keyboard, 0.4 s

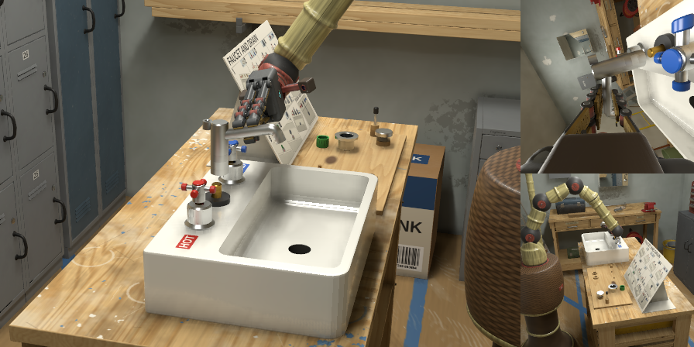R -11 493 1439, -20 10 -97, 25 97 5, 18. Base. Camera 1606, 1 37 93, 100 -2 0

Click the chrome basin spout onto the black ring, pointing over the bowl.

> a7 f4 s3 x18
